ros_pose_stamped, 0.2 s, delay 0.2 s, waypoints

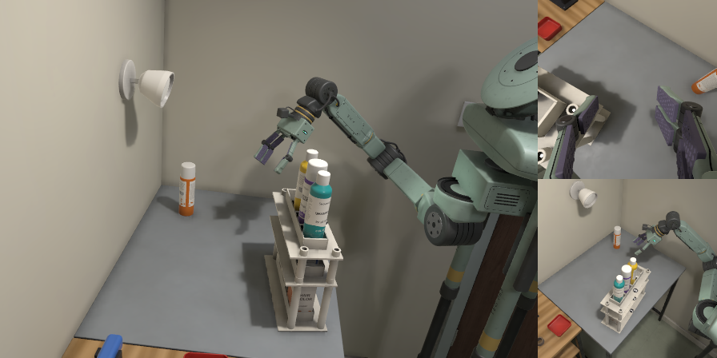R 714 -134 273, 48 38 -79, 62 -78 -1, 72. Base. Camera 730 1084 800, -1 -90 -43, -99 -4 11
pose: {position: {x: 0.7144, y: -0.1339, z: 0.2731}, orientation: {x: -0.894, y: -0.309, z: -0.304, w: 0.110}}
gripper: {position: 0.0717}
base: {forward: 0.0000, left: 0.0000, turn_left: 0.000}

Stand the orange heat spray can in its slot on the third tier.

pose: {position: {x: 0.8085, y: -0.1884, z: 0.2475}, orientation: {x: -0.929, y: -0.158, z: -0.330, w: 0.058}}
base: {forward: 0.0001, left: 0.0000, turn_left: 0.000}
